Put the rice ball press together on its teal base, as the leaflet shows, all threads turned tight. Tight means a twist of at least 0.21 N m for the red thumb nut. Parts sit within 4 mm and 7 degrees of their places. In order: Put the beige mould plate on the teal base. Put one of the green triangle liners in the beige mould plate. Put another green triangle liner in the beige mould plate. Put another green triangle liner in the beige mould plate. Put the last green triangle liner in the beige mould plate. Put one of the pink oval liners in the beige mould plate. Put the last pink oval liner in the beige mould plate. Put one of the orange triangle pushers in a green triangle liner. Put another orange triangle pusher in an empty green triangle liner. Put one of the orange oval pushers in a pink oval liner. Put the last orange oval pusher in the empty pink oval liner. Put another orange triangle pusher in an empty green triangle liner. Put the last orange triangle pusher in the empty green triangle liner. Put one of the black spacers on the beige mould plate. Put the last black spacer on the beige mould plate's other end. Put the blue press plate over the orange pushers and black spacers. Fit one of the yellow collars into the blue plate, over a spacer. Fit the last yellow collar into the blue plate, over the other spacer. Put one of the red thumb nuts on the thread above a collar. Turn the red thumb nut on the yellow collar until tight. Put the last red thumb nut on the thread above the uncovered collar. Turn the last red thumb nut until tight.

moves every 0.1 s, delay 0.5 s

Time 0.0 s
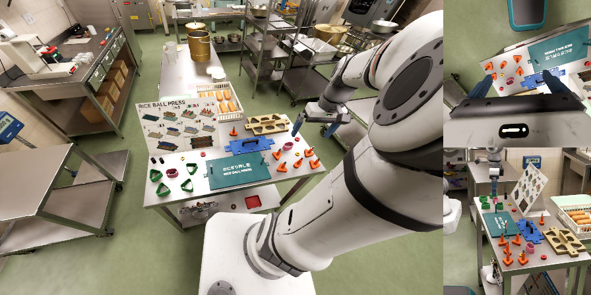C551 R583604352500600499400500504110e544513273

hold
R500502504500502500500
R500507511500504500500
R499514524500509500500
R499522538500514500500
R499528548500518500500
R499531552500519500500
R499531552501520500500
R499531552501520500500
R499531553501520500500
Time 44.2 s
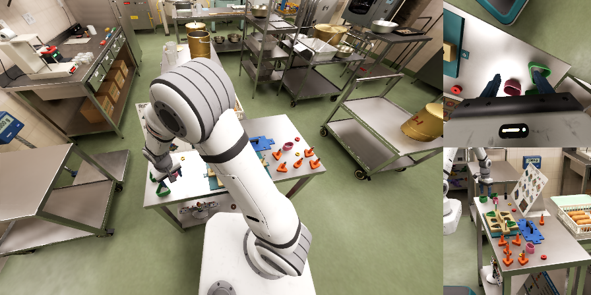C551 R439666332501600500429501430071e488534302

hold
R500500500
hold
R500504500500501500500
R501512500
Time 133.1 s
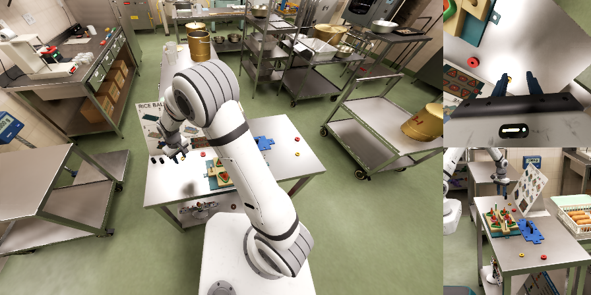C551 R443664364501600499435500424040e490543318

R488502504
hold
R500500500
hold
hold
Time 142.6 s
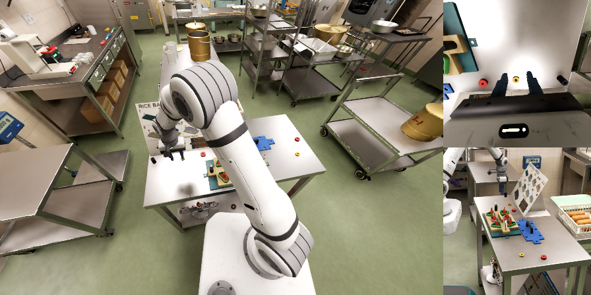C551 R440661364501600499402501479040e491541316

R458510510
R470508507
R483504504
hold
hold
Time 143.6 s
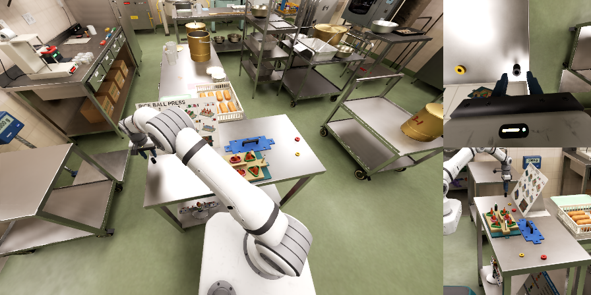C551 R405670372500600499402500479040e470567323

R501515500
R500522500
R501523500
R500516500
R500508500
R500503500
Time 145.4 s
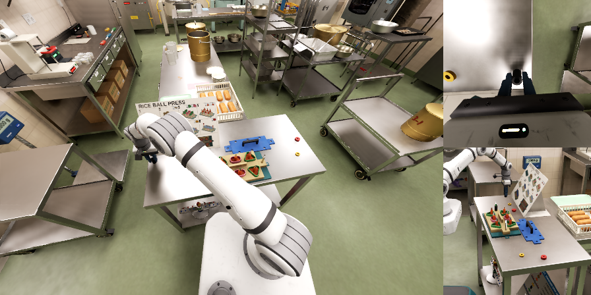C551 R405680372500600499402500479019e468573324

R502493500
R510487499
R522482499
R537481499
R548483499
R555486497
R558487497
R559487498
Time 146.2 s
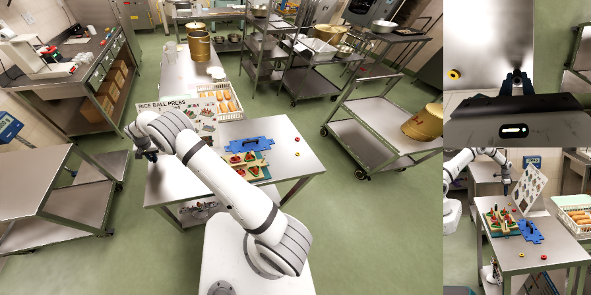C551 R409676372500600499402500479019e471567324

R559487498
R559487498
R558487498
R558487498
R558487498
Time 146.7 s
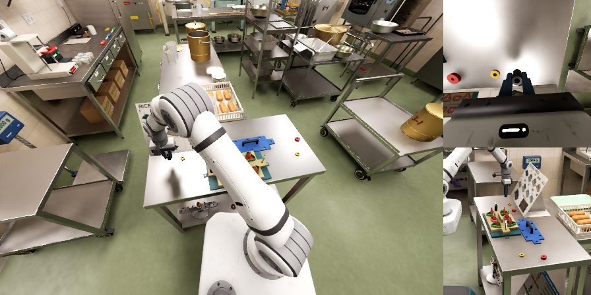C551 R435668371500600500402500479019e486549322

R559487498
R559487498
R559487498
R558488498
R558489498
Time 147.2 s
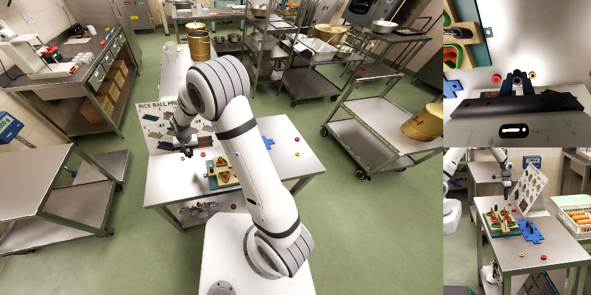C551 R461663370500600499402499479019e500538320

R559492498
R560494498
R560496498
R559496498
R559496498
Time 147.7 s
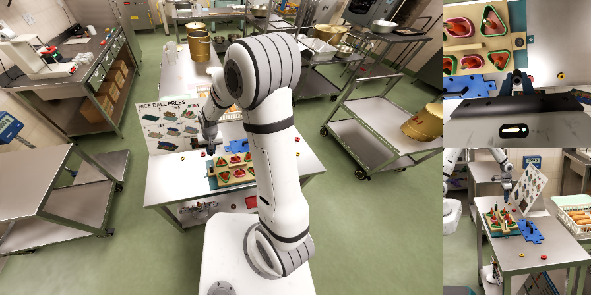C551 R490656370499600499402499479019e517528316

R560496499
R560497499
R559497499
R557497498
R549497499
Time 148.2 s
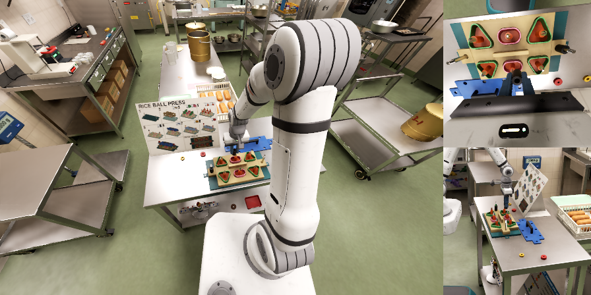C551 R523653369499600499402499479019e534522311

R536498499
R520498500
R508499500
hold
R500500501500500499500
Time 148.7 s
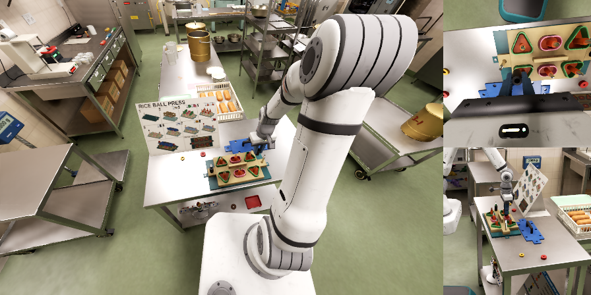C551 R551652368499600499402499479019e545521309

hold
R500500500
hold
R500502500
R500505500
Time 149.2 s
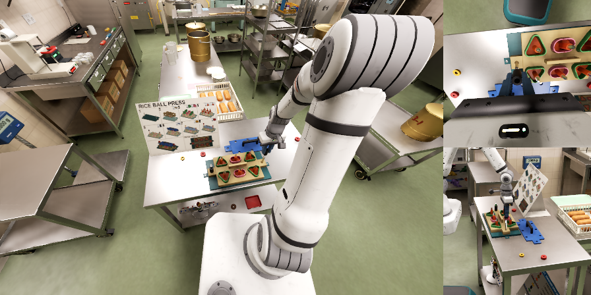C551 R556652368500600499402499479019e548521309

R500508500
R500509500
R500508500
R500506500
hold
R500501500
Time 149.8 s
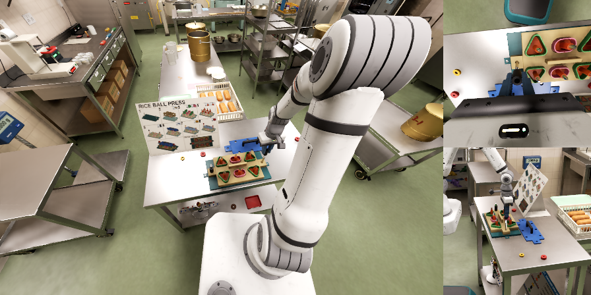C551 R556653368500600499402500479019e548522310

hold
hold
R500510500
R500521500
R500532500
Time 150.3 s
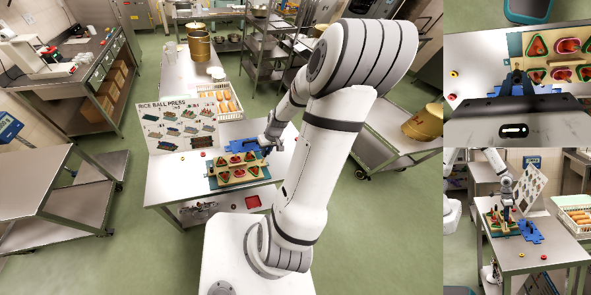C551 R556656368500600499402500479019e548523312

R500535500
R500529500
R500519500
R500508500
hold
hold
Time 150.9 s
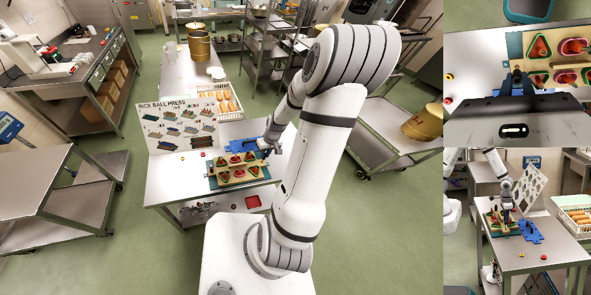C551 R556663368500600499402500479019e549526318

R500501500500500500521
R500500500
hold
R500498500
R500492501500501500500
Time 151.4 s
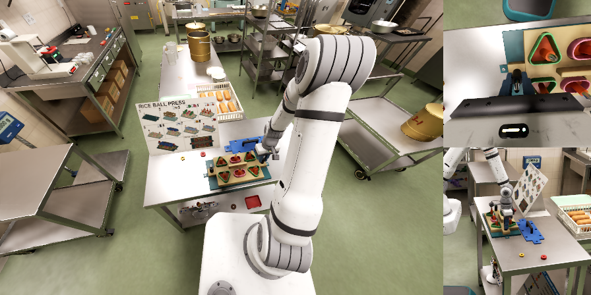C551 R556671368500600499402500479019e550530325

R499485502500503500500
R498480506500507500500
R497479509500512500500
R496485513500516500500
R495494515500519500500
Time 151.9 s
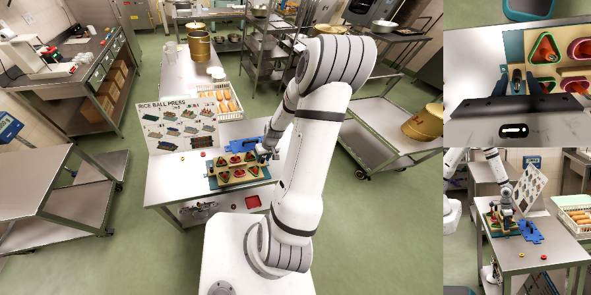C551 R556671368500600500402500480040e550530324

R495500516500520500500
R495501517500520500500
R495501517500520500500
R494502516500520500500
R495502516500520501500
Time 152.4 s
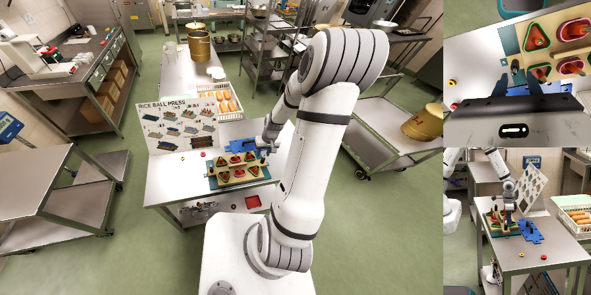C551 R555663373500600500400500501040e548527320

R495501517500520500500
R495502516500521500500
R494502517500521500500
R495502517501520500500
R495502516501520500500
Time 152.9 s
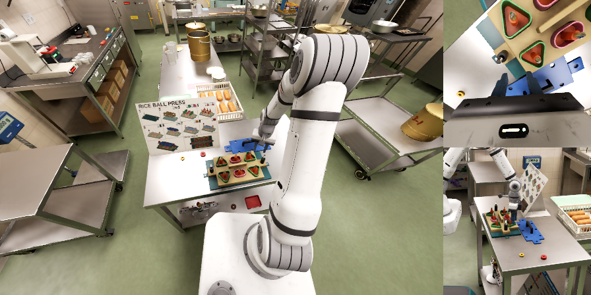C551 R552664380500600499405501532040e547530324

R495502516500520500500
R495502516500520500500
R495502516500520500500
R495501516501520500500
R495501517500520500500
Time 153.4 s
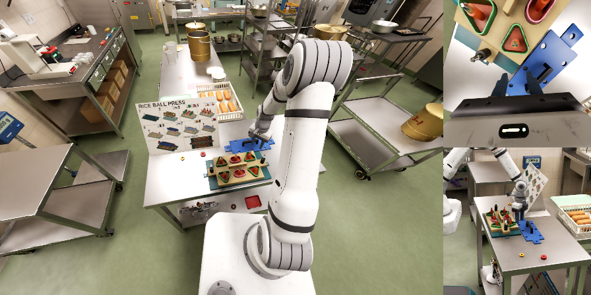C551 R549665390500600499425501566040e546534330

R495502517500520500500
R495502516500520501500
R495502514501518500500
R496501511501514500500
R497501507500509500500
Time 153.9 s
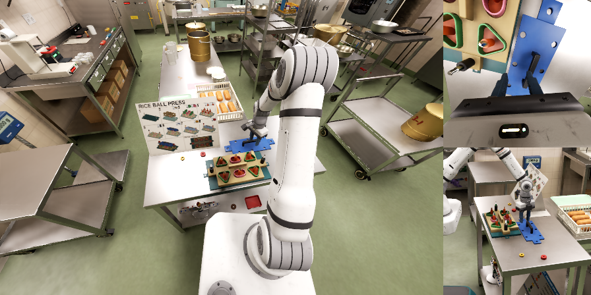C551 R547666397500600499449501586040e545537334

R499500504500505500500
hold
hold
hold
R500506500
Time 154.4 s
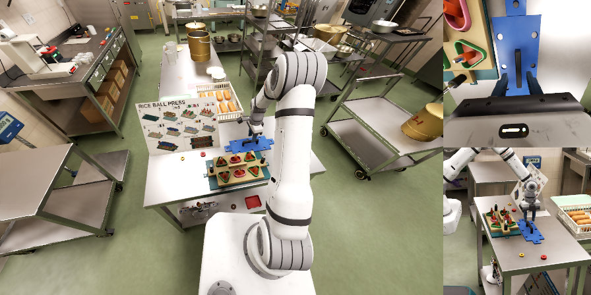C551 R545667404500600499478501598040e543542339

R500513499
R500521499
R500525500
R500522500
R500514500
R500505500
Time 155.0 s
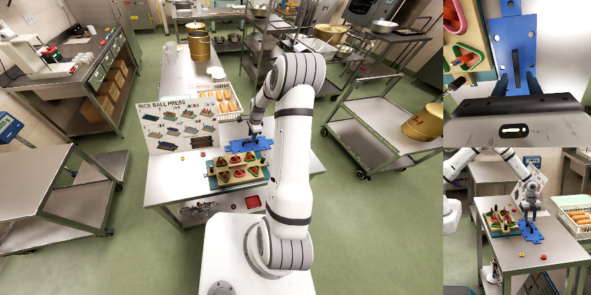C551 R544667405500600499479501598040e543542339

hold
R500500500
hold
hold
R500500500500500501460
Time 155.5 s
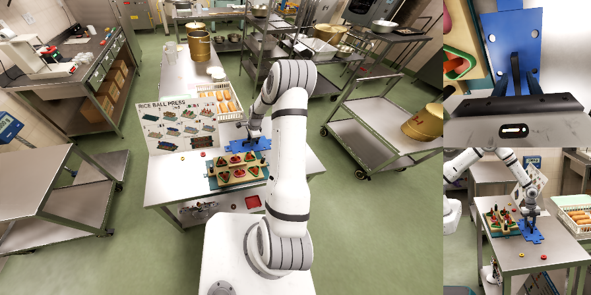C551 R544677404500600499479501598040e543548344

hold
hold
hold
hold
hold
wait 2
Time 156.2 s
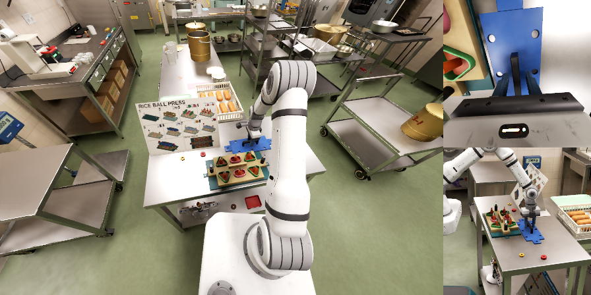C551 R544678405499600499479501598032e544548344

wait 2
R500497500
R500492500
R500480498
R498466494
R493454487
R488452479
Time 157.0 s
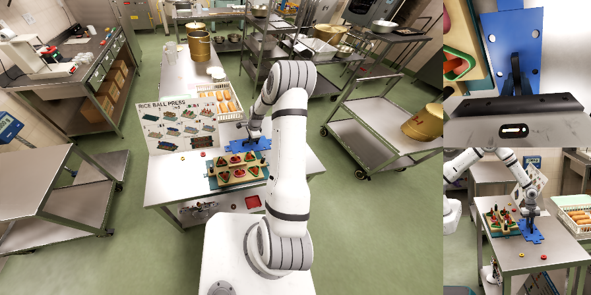C551 R544678404499600499479501598014e544548344

R483455470
R479461463
R476468459
R475475458
R479482463
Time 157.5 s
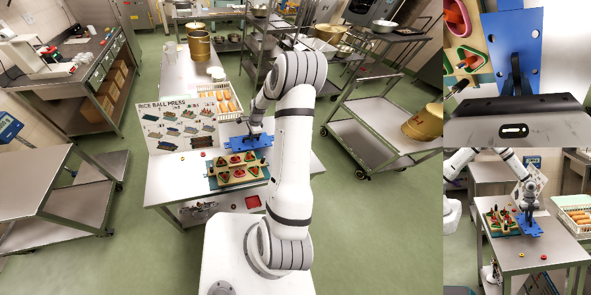C551 R543665401499600499479501598014e543541338

R484487473
R491492484
R496496494
hold
hold
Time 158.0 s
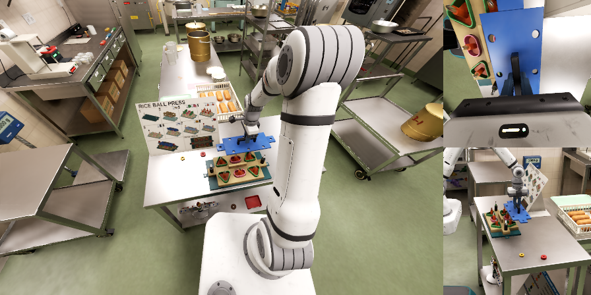C551 R531648381500600500479500598014e538524315

hold
R497498492
R493498483
R487499469
R484500461
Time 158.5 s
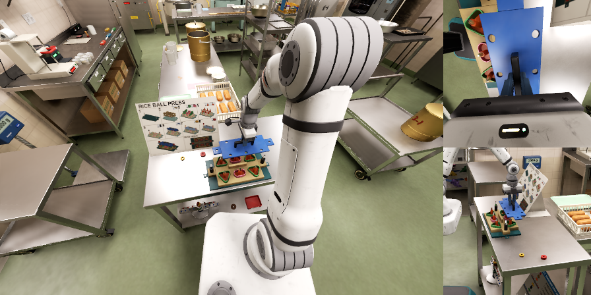C551 R529647377499600499479501598014e537522311

R486504464
R491508475
R496512488
R498513496
R499509499
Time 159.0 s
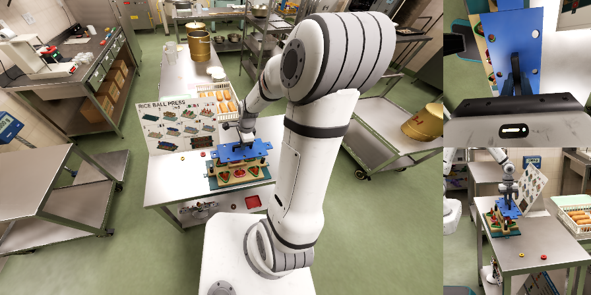C551 R526647369500600499479500598014e536520307

R500504500
R501500500
hold
hold
hold
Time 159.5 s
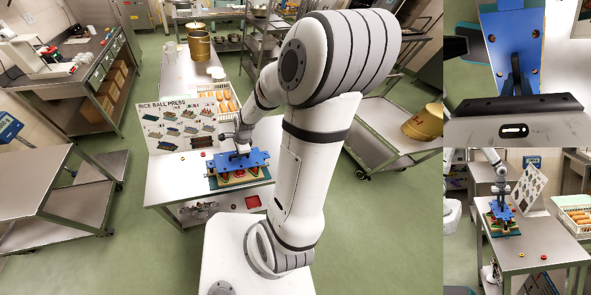C551 R522653360500600499479501598014e534520305

R500502500
R500506500
R500511499
R500512499
R500510499
R500506500
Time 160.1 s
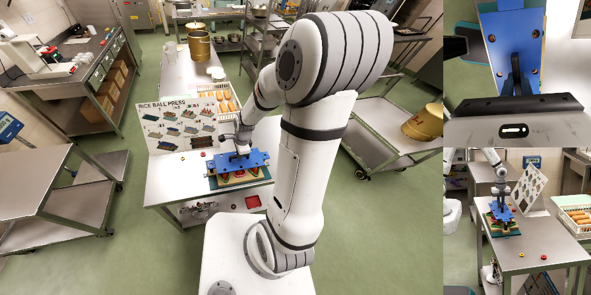C551 R522654360500600499479501598014e534520306

R500502500
hold
hold
R500501500500500500530
hold
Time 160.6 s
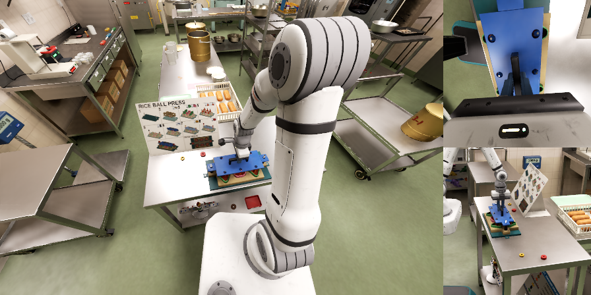C551 R522660360500600499479501598014e533522310

R500500499
hold
hold
hold
hold
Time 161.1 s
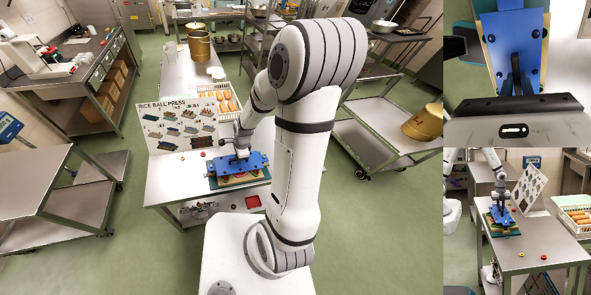C551 R522660360500600499479501598022e533523311

hold
R500497500
R500492500
R495485502500498500500
R487478503500494500500
R474479506500490500500
R462486508500486500500
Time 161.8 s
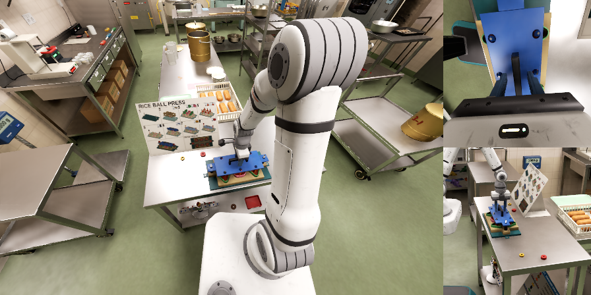C551 R522660360500600499479501598044e533522311

R453496511500482500500
R450504512500480500500
R449510512500480500500
R449514512500481500500
R448517513500481501500
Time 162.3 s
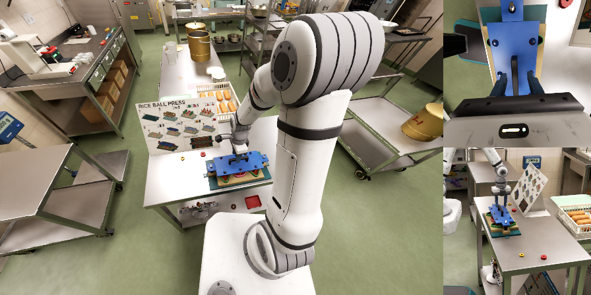C551 R515652362500600499470500595044e530520306

R449519513500480501500
R449519512500480501500
R449519512500480500500
R449519512500481500500
R449519512501481501500
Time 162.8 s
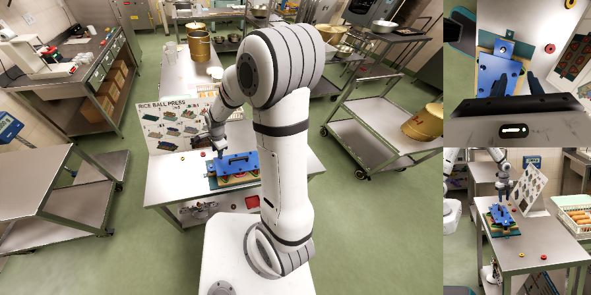C551 R490656367501600499441501580044e517527314

R450519512500481501500
R452518511500481501500
R459515510500484500500
R471510507501489501500
R484505504501494501500
